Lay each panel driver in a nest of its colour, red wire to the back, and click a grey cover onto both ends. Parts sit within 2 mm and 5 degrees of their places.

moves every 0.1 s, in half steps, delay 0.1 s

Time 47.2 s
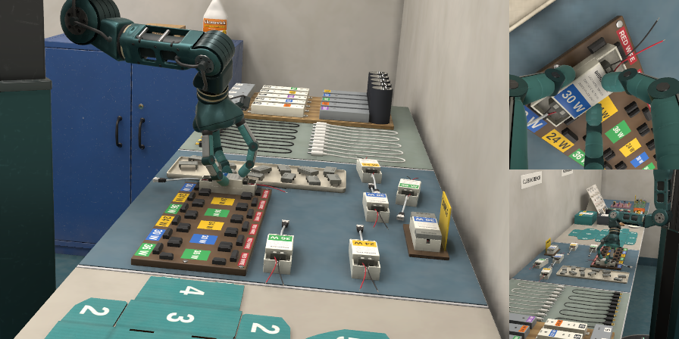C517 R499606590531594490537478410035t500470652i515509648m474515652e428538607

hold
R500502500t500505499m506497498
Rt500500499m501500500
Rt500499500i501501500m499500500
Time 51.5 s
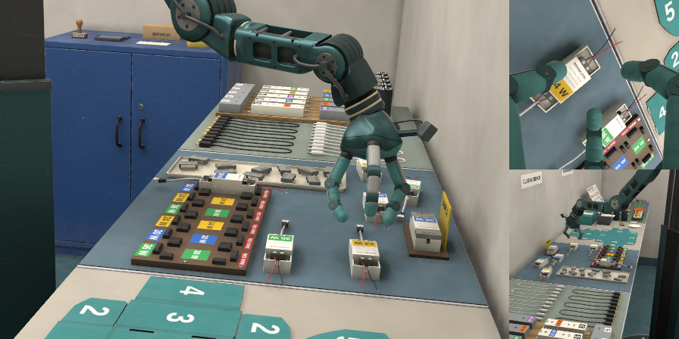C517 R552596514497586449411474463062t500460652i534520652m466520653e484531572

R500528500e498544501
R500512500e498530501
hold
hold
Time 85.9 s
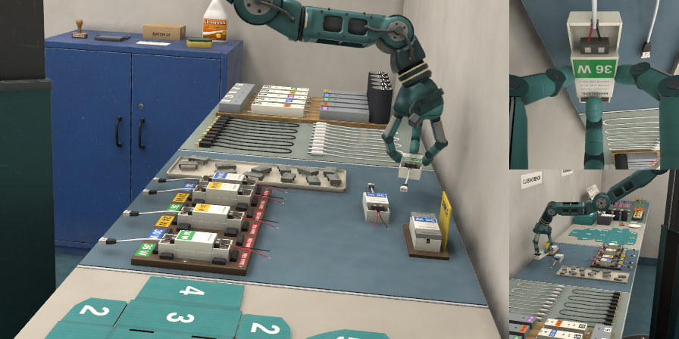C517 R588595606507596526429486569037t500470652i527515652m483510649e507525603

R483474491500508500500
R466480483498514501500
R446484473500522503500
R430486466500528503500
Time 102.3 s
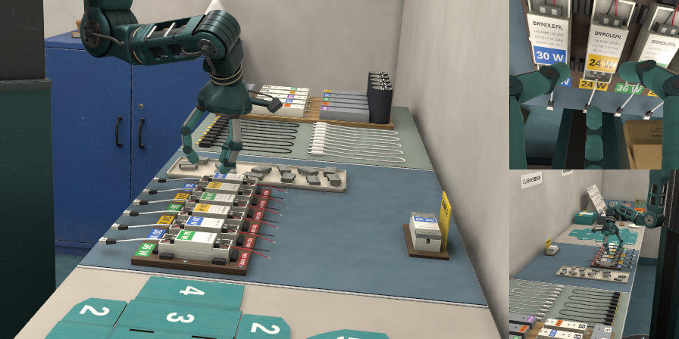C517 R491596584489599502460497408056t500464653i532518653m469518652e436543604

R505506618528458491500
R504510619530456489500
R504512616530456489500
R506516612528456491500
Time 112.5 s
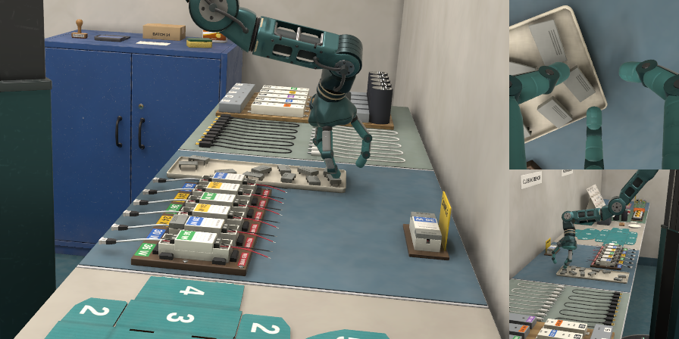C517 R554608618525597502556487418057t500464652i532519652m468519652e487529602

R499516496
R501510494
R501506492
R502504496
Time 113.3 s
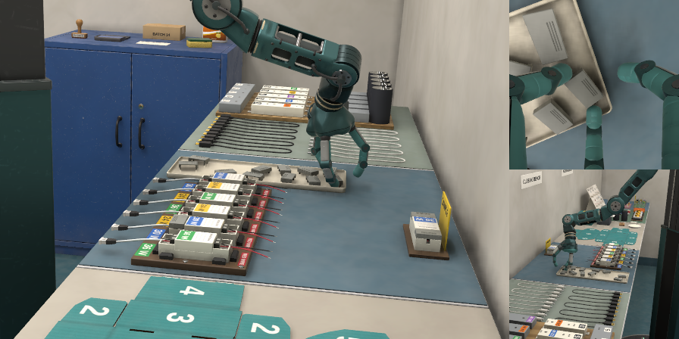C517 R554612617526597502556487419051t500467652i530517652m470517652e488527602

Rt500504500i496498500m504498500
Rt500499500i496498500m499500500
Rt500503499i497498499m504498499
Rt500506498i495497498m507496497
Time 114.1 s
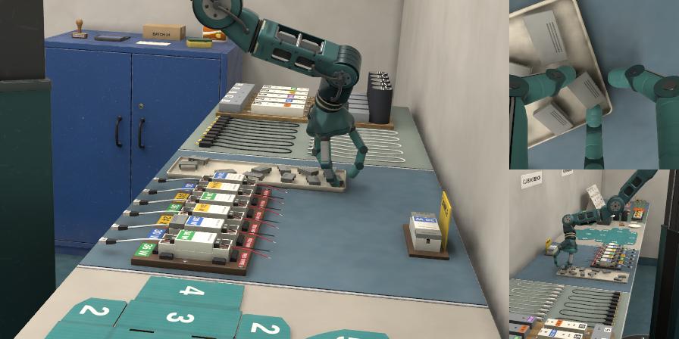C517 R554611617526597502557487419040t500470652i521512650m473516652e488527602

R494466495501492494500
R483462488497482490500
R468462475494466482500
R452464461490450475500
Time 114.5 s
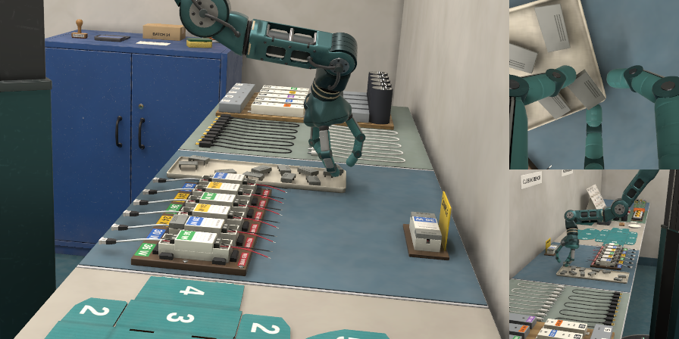C517 R552604616530595504563483424040t500470652i521512650m472516652e483531601

R439472448487436470500
R433476443483430468500
R429484438479428470500
R428488437478430474500
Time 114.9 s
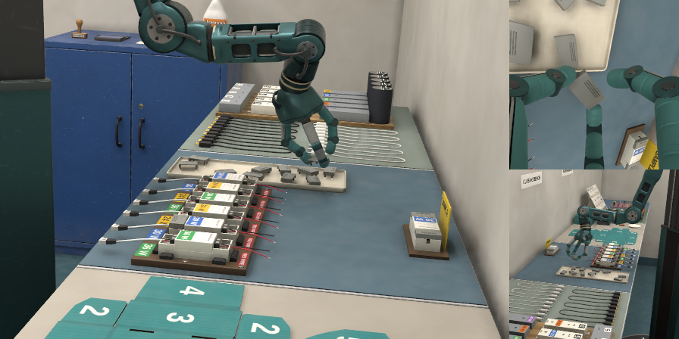C517 R538598604548587514585459466040t500470652i521512650m472516652e460540599

R428492434476430478500
R428494434476430483500
R430496433476430488500
R430496430474430492500
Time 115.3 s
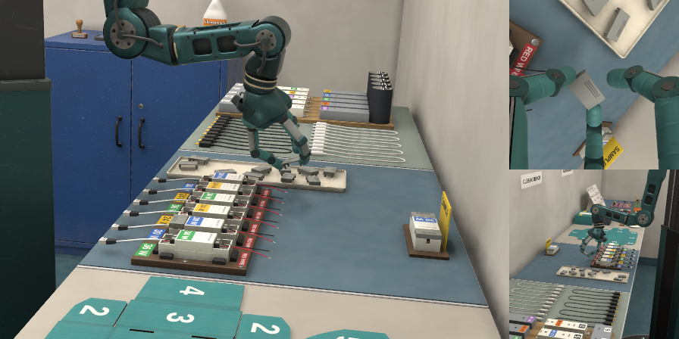C517 R526596593550583524584447509040t500470652i521512650m472516652e450542599

R432498429473430498500
R432498429474428502500
R435500429474428505500
R435500429475426510500
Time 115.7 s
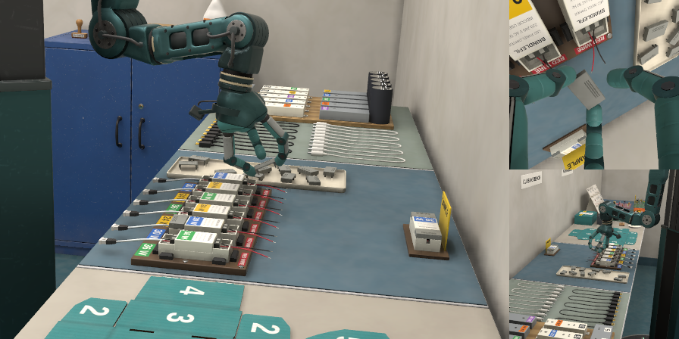C517 R511596579537587531566451557040t500470652i521512650m472516652e443543600

R436502428474426512500
R438504429475426517500
R440506430475424520500
R442506431476424521500
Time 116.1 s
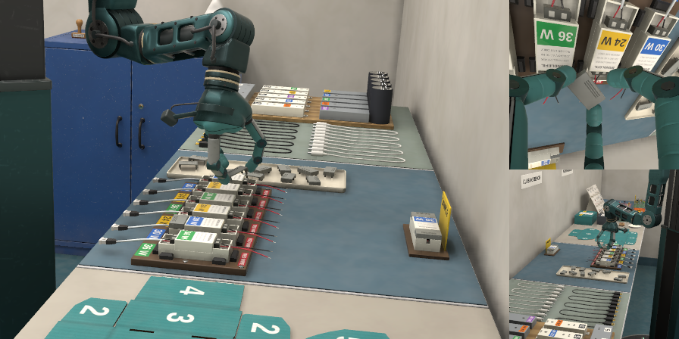C517 R497596565513595529531468589040t500470652i521512650m472516652e441543600

R443508433477426523500
R445510436480428523500
R451514444482436522500
R460516455485446519500
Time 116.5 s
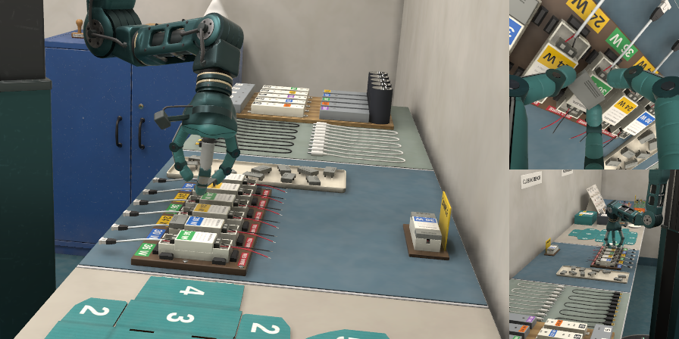C517 R485598551486598515485483597040t500470652i521512650m472516652e440543601

R471520466488460514500
R480522478495474509500
R490516487498488504500
R498506497498496501500
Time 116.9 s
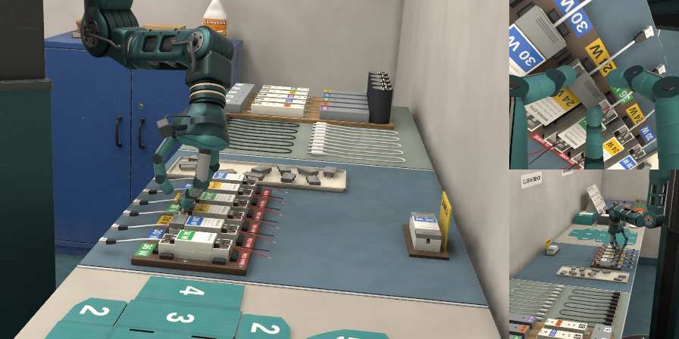C517 R479602544474596504462486592040t500470652i521512650m472516652e438543602

hold
hold
R502504499499502498500
R503510498499504498500t500504499m506497498
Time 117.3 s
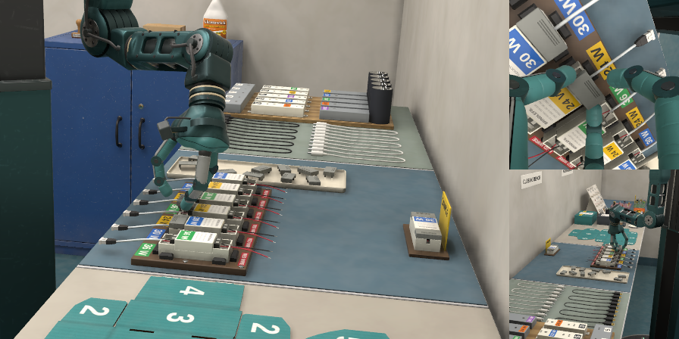C517 R479603544474597503462487592040t500470652i521512650m472516652e438543603

R503514498500504500500t500501500m502499500
R503512500t500499500m499500500
R503510500t500499500i501501500m499501500
R500506500t500498500i502501500m498501500
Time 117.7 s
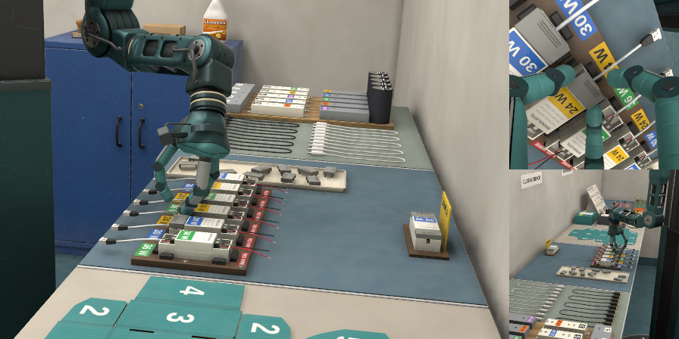C517 R480605544474597503464487592042t500469653i521512650m471517653e439543602

Rt500498500i503502500m498501500
Rt500495500i507504501m496502500
Ri508504502m497502500
Ri507504502m499501500
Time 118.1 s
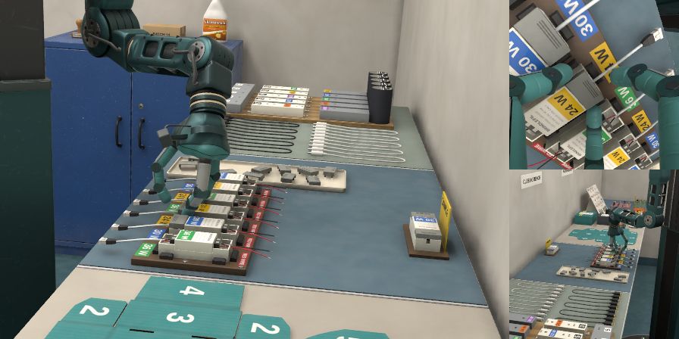C517 R480605544475597503464487592050t500465653i525514651m469518653e439543602

Ri505503501
R500490500
R501476504
R504466518496500498500
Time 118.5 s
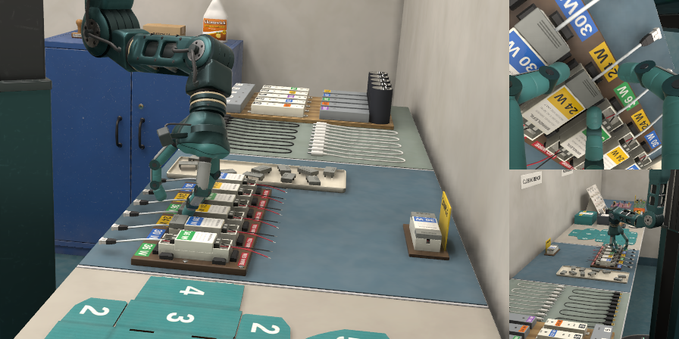C517 R480603544475597503464487592056t500464653i531518652m468519653e438543602

R508462537493502498500
R514468563492502496500
R519476584492502496500
R519486596492502496500
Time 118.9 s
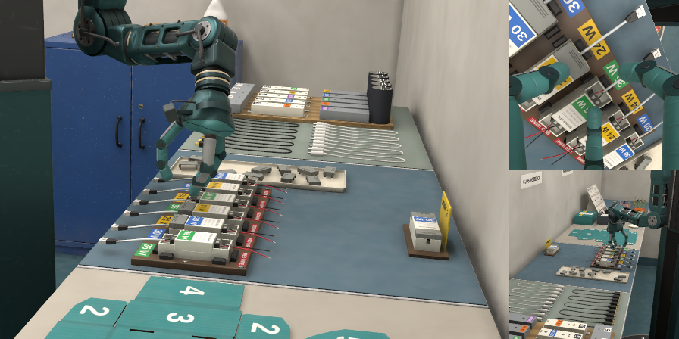C517 R482597553477597499464493593056t500463653i531518652m468519653e434543605

R522490600491500495500
R522496600491500492500
R522498600493500491500
R521502598493498488500
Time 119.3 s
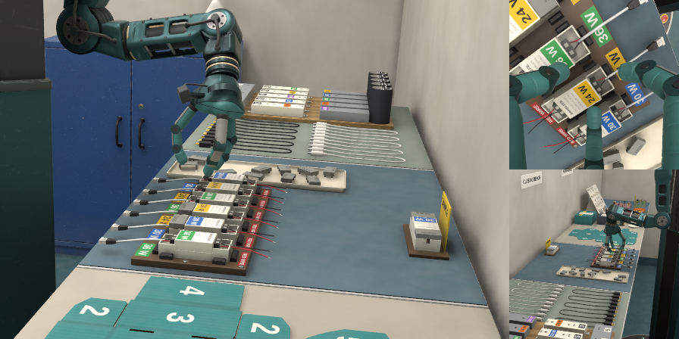C517 R487595576482598491465502593056t500464653i531518652m468519653e426542603

R522504597495496486500
R521508598493496485500
R521512598494496482500
R521518598493496478500
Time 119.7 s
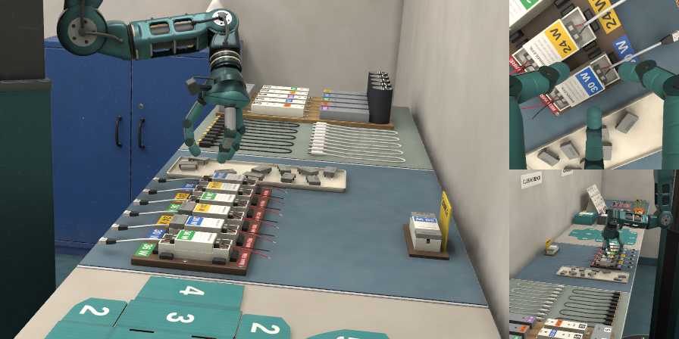C517 R491596593491598485463511592056t500464653i531518652m468518653e426542599

R518522595493496478500
R516528586492496481500
R514534573493496485500
R511538550495498491500
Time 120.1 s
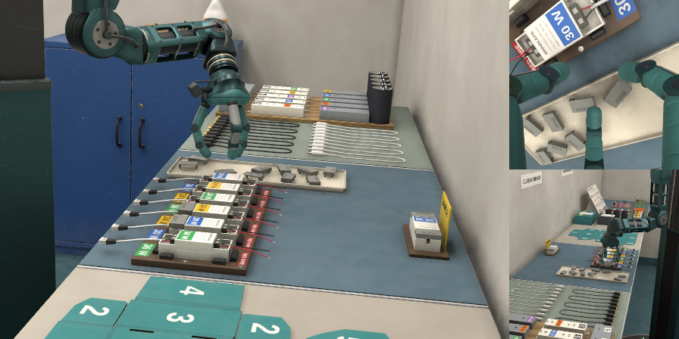C517 R495601611507597478462523590056t500464653i531518652m468519653e432543597

R506534528496500495500
R503522510
R501508504
hold
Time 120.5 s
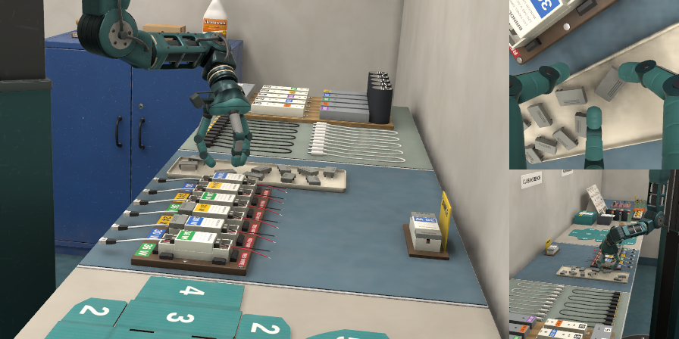C517 R496607616510596476463526589056t500464653i531518652m468518653e437543601

hold
R499512498
R497522500
R498524501500498500500
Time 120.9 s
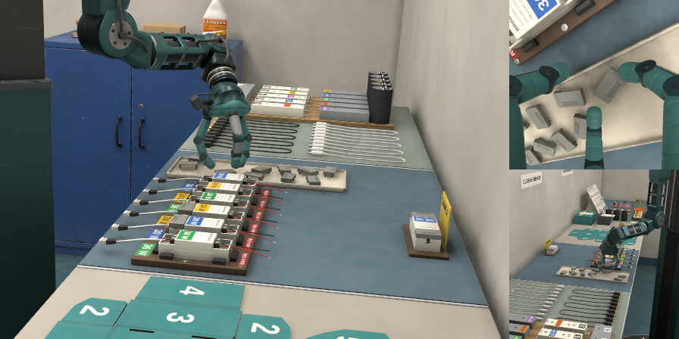C517 R496608616510597476463526589056t500464653i531518652m468519653e437543601

R501520502t500503500i498499500m503498500
R500512500t500505500i496498500m505497500
R500506500t500505500
Rt500505500i496498500m505497500
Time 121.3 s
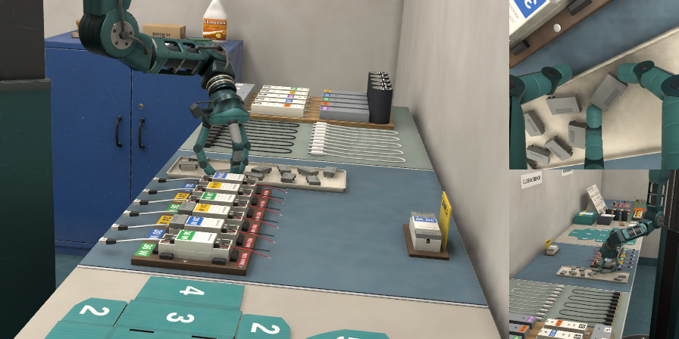C517 R496611616510597476462526589050t500467652i529517652m471517653e438543601

Rt500504500i496498500
Rt500502499i496498499m504497498
Rt500503498i494496498m507496497
hold
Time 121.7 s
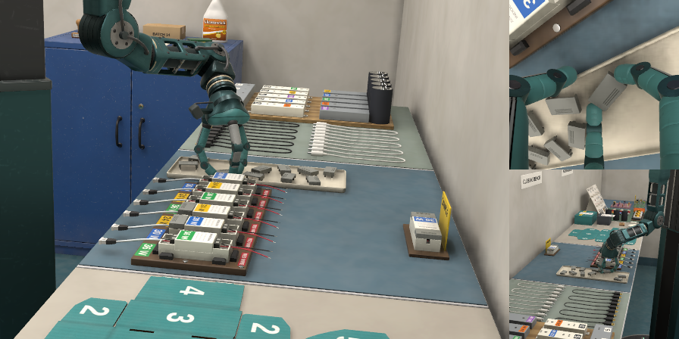C517 R496612616510597476462526589044t500472652i527516652m474515652e438543601

Rt500502499
R500498500
R500484500
R499466496504502499500
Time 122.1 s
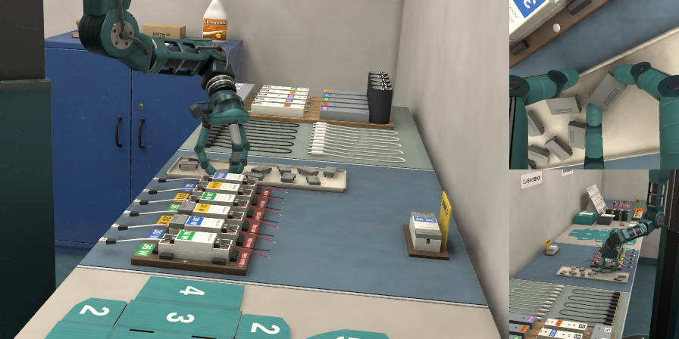C517 R496611616510597476462526589042t500473651i527516652m474515652e438543601

R496454485510514500500
R494450469516526505500
R492456453523540507500
R489468440528552506500
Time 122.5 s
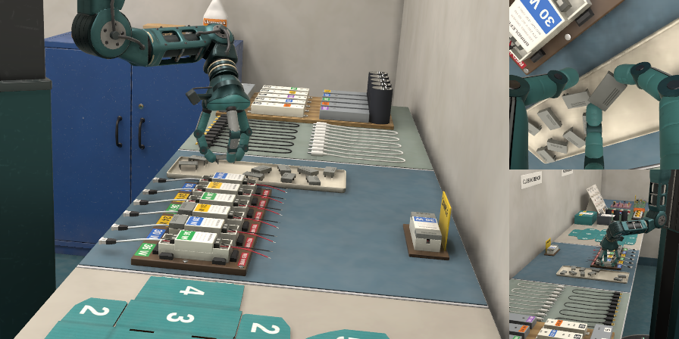C517 R495601611505599486477515596042t500474651i527516652m474515652e434543598

R487478434530558502500
R487484434528560501500
R485488435528562496500
R485490435525562493500
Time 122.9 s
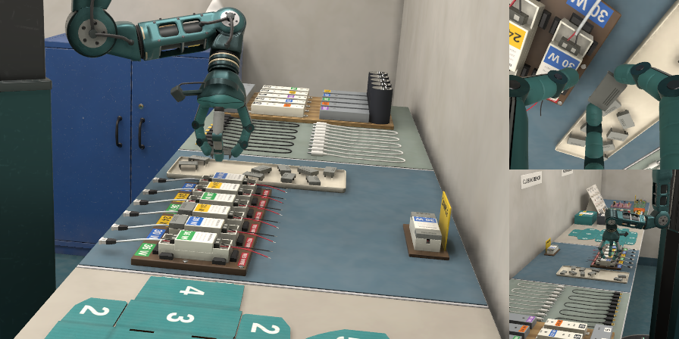C517 R492598598503600506519493598042t500474651i527516652m474515652e429543600

R485494435524564492500
R486496437523564490500
R486498440521566488500
R485498441520568487500
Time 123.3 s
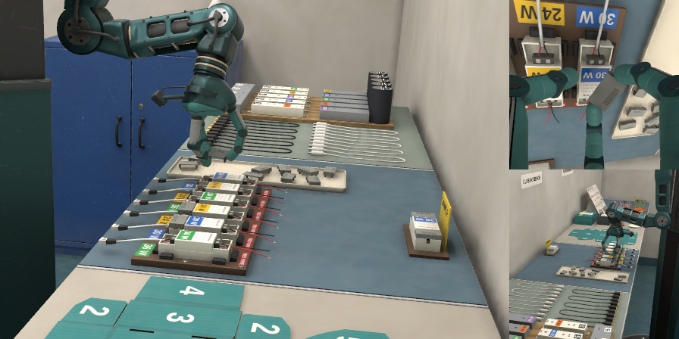C517 R490596587514597518554477581042t500474651i527516652m474515652e427542604

R483500442519572485500
R484502444519574485500
R485502445518576484500
R487502447518578484500
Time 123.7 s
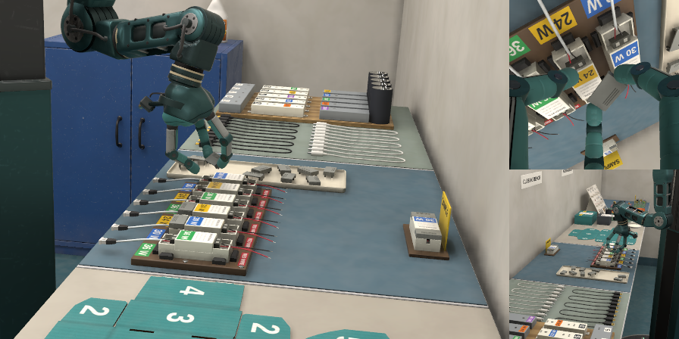C517 R487596576534592520582460541042t500474651i527516652m474515652e428542609

R488504449519580482500
R489504450519582482500
R490502452519584482500
R490502455522584483500
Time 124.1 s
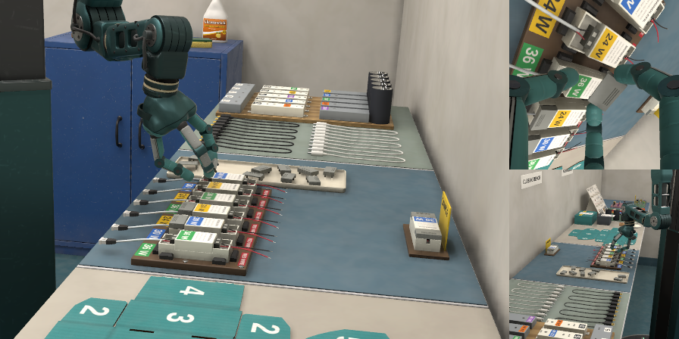C517 R485597565554584506584447485042t500474651i527516652m474515652e431542612

R494502456523584484500
R495500458525584486500
R497498457526584488500
R497498457529582488500
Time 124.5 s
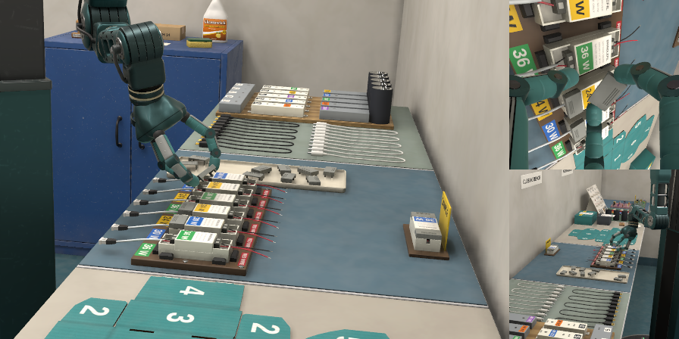C517 R484597556560578485553447434042t500474651i527516652m474515652e434542614

R498496456531582488500
R498496456534582489500
R499496453537580489500
R499496450539580488500
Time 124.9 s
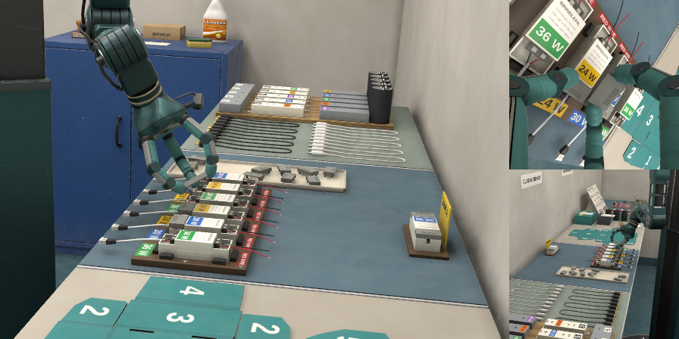C517 R484596546553579469501463407042t500474651i527516652m474515652e436543612

R499496447540578489500
R499498447544578491500
R500498444545576493500
R499498443547576492500
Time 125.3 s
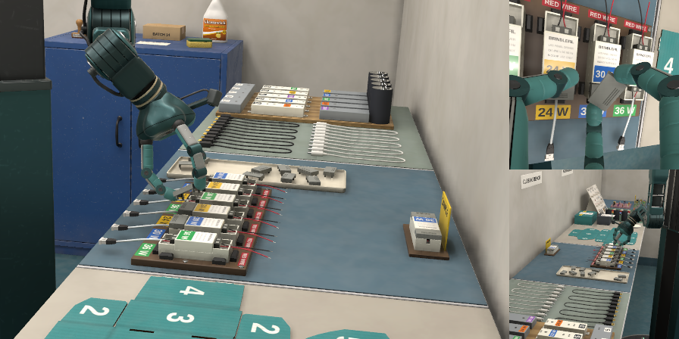C517 R483596535541585468448492415042t500474651i527516652m474515652e438543605

R496502442547574492500
R496504442547574492500
R495508441548574493500
R496512442548570493500
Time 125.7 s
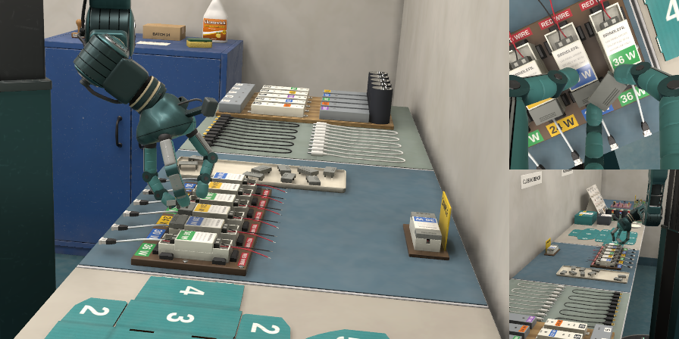C517 R482596522531593480411521461042t500474651i527516652m474515652e440543592

R495516448542562495500
R497518457534552499500
R498522468527540502500
R500522480519528505500
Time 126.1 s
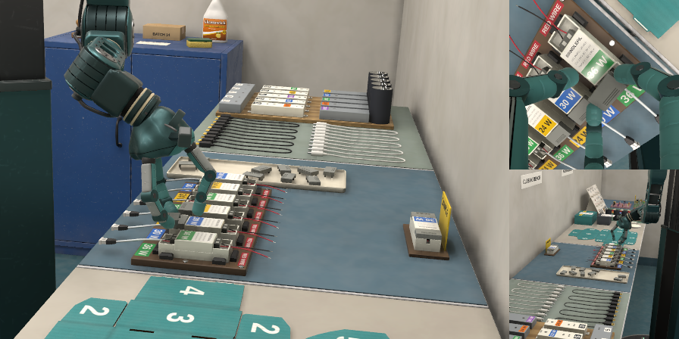C517 R481600514528596493404528500042t500474651i527516652m474515652e441541584

R501516492511514504500
hold
hold
hold
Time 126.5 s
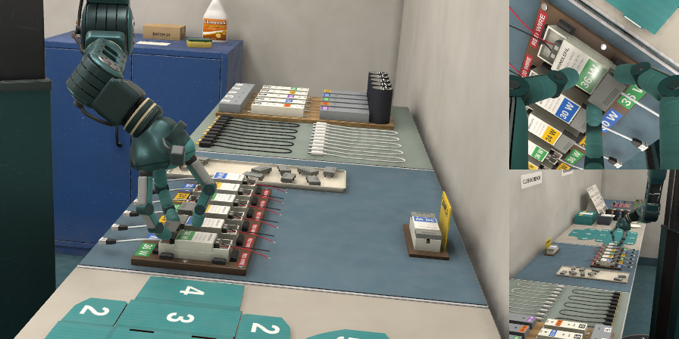C517 R481602512526597498404526511042t500474651i527516652m474515652e442540580

R497504502496500501500
R497508502
R497512502496500501500t500498501i496498499m503498499
R499510498t500493502i501500500m498501500
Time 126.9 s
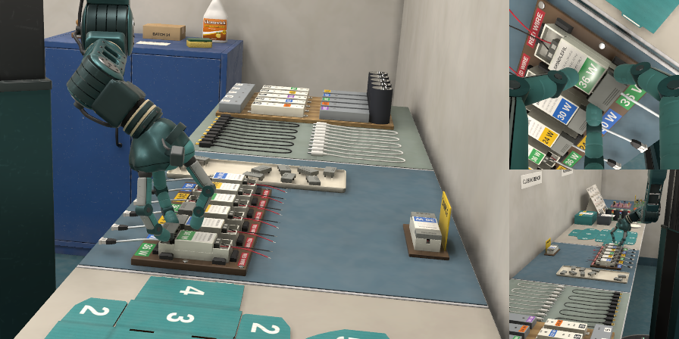C517 R481603512525597496404525510042t500474651i527516652m474515652e441541581

R500510500t500491502i504502500m495503500
R500506500t500492501i504503500m495503500
Ri504502500
Ri502501500
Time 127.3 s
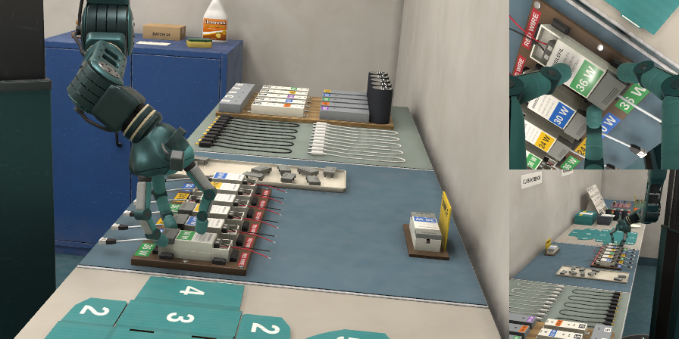C517 R481605512525597495404525510054t500465653i531518653m470518652e441541581

R500500500
hold
Rm499501501
R500498500
R500488500
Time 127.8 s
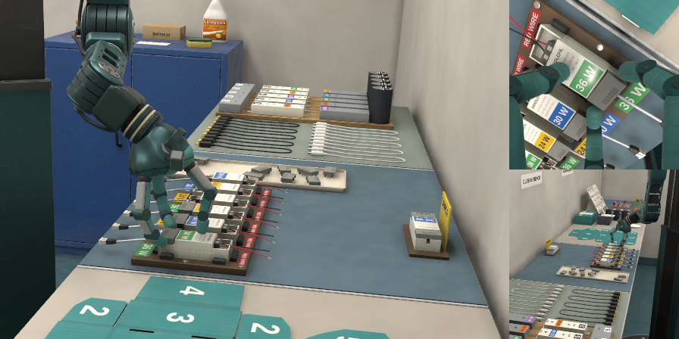C517 R481605512525597495404525510056t500463653i532518653m469518652e441541581

R501478504m499501500
R505468519499494498500
R511466537497488500500m500500499
R520472565498480501500
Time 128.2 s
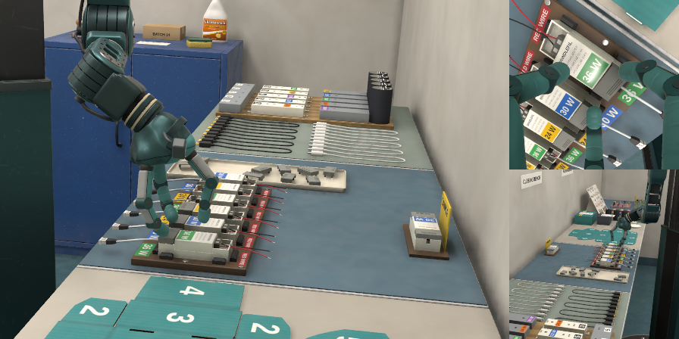C517 R482600514526597495404526507057t500463653i532518653m468519653e441541583

R526480589500474503500
R531488608500468503500
R534490615501464504500
R536494619502462503500
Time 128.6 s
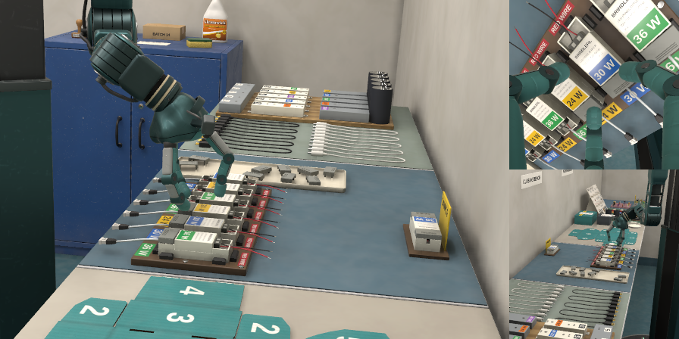C517 R488596536523597500404523485057t500463653i532518653m468518652e440543597

R535496617502462503500
R534500618503460500500
R532500617503460500500
R531502618504458499500
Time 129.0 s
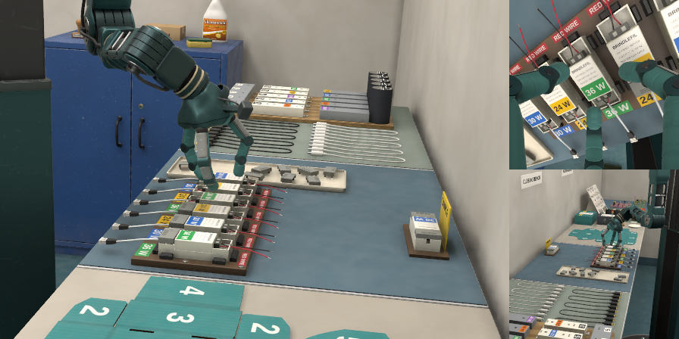C517 R494596557521598506410522463057t500463653i532518653m468518652e437543605

R532502617504458499500
R532506617504458499500
R531508615506456498500
R530510613505456496500
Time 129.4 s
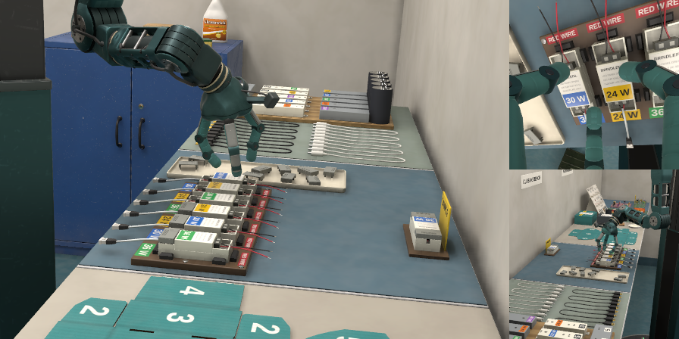C517 R501597585517597515427522435057t500463653i532518653m468518652e430542610

R530512611505456496500
R529516609505458496500
R528518605505462496500
R526524592503466498500
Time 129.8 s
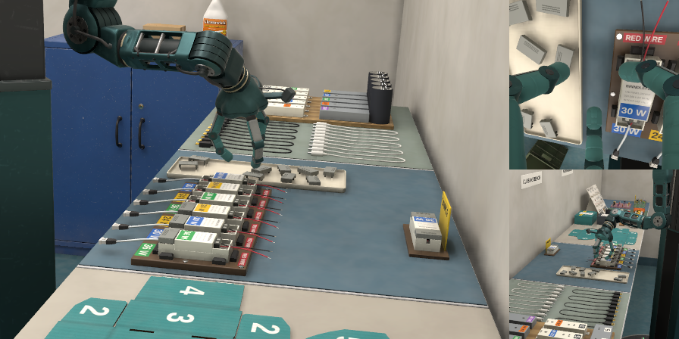C517 R506599604514597520447525419057t500463653i532518653m468518652e429542607

R523528576503472498500
R518530552503480500500
R510528533501488502500
R505518514
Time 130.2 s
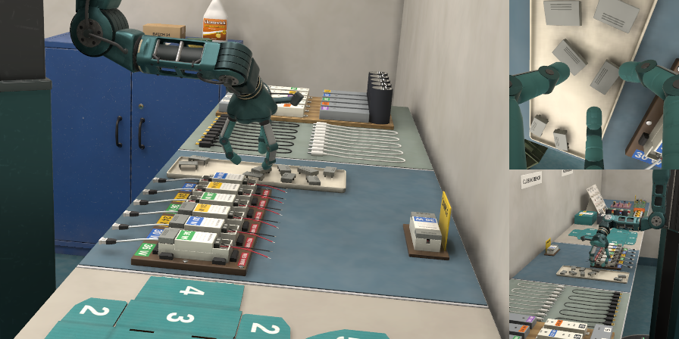C517 R510605618510597523462525411057t500463653i532518653m468518652e433543603

hold
hold
hold
R502512499
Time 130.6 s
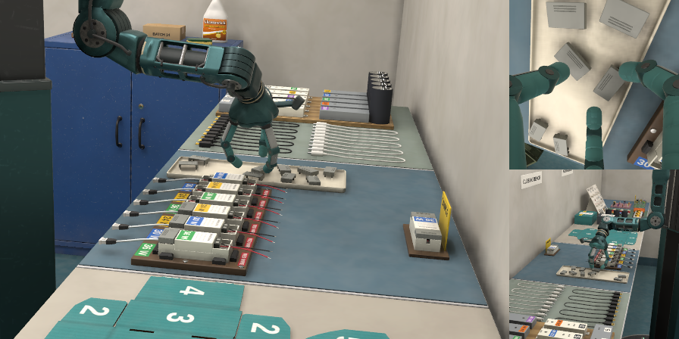C517 R510606619510597524463526411057t500463653i532518653m468518652e435543603

R502524499
R502526499
R502520499t500503500i497498500m501499501
R502512499t500505500i495497500m503498501
